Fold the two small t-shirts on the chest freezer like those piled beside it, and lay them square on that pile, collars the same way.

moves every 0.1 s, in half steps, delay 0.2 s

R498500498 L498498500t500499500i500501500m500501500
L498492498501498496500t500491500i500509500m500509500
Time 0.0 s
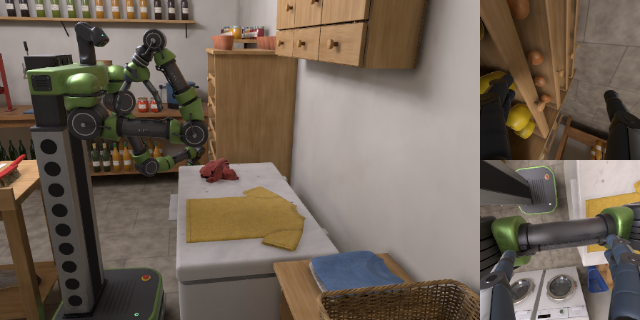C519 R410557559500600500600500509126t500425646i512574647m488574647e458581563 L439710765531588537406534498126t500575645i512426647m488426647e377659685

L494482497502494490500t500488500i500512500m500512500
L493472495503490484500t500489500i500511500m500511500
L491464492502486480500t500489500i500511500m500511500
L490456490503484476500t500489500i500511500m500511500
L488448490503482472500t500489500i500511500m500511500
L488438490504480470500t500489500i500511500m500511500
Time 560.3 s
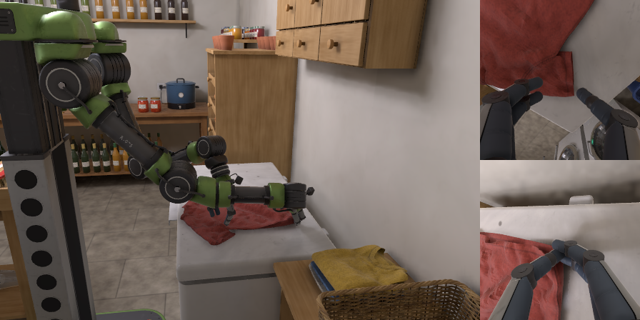C519 R553650527532583546536534413000t500500644i512497646m488506647e456596478 L485639505494600507561509421049t500533645i512467647m488467646e410612560

hold
hold
R498498502504500503500 L498504502
R498498500507500503500 L498508502
R498498498511500506500 L498516500
R498496498515498509500 L498518498
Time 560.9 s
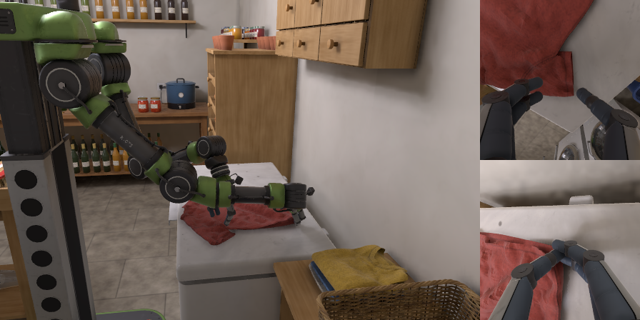C519 R553651527532583547536535413000t500500644i512497646m488506647e457595478 L485639505494600507561509421049t500533645i512467647m488467646e410612560

R496498497514498511500 L499520496
R498496498516498511500 L501522496
R498496498515500509500 L502522492
R498496498513500507500 L503522486
L504522480
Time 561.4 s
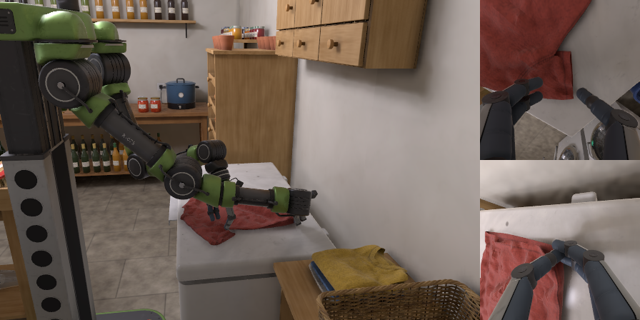C519 R553651527526579555534546418000t500501644i512497646m488506647e462590476 L486643504494600507561509421049t500533645i512467647m488467646e409612560

L504522478
R496496501 L504524480
L503524484
L502524490
L501522494
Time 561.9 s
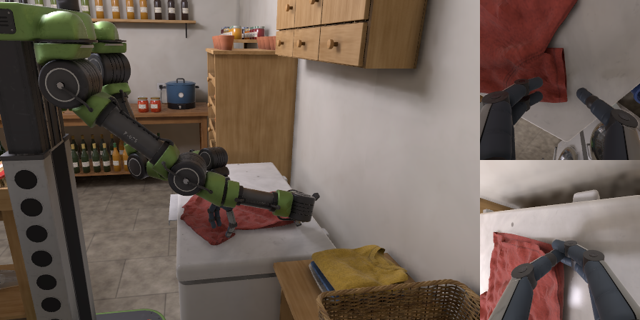C519 R554650526524577559533550420000t500501644i512497645m488506647e463589476 L487648500494600507561509421049t500533645i512467647m488467646e410612558

L498522498
L498520500
L498520502
L498516502
L498510502
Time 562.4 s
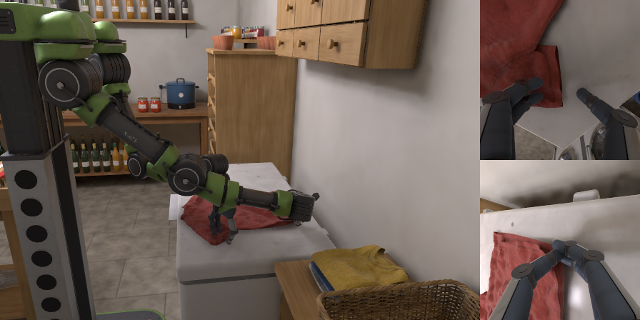C519 R554650526524577559533550420000t500501644i512497645m488506647e463589476 L487653499494600507561509421049t500533645i512467647m488467646e410612558

hold
hold
L498500502
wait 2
L492500509502500500500t500495500i500506499m500505500
L490500512504500503500
L489500514506500503500i500505500m500505500
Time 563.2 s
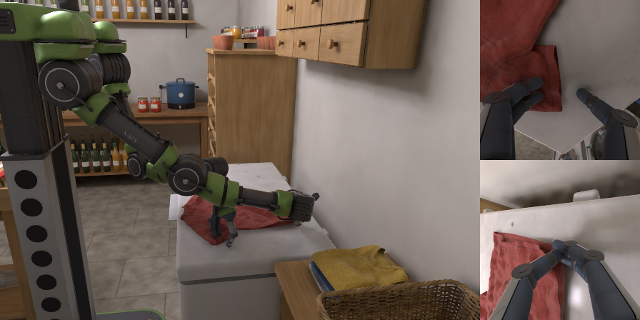C519 R553650526524577559533550420000t500501644i512497645m488506647e463589476 L487655499495600507561509421048t500533645i512467647m488468646e410612559

L490500512506500503500t500495500i500504500m500505500
L492502511506500503500t500495500i500504500m500505500
L492502509505500505500i500505500m500505500
L492502509505500505500t500495500i500505500m500505500
L492502509507500505500i500504500m500505500
